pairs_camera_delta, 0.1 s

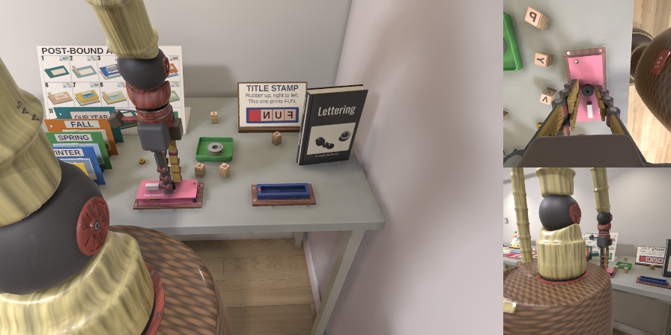R -191 30 738, -1 75 67, 0 67 -75, 29. Base. Camera 567, 2 -75 -66

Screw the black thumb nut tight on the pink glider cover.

position x=+0 y=-1 z=+0 rotation rx=+0.2 ry=-13.8 rz=-12.3 grip=-14 | base forward=+0 left=+0 turn_left=+0.0
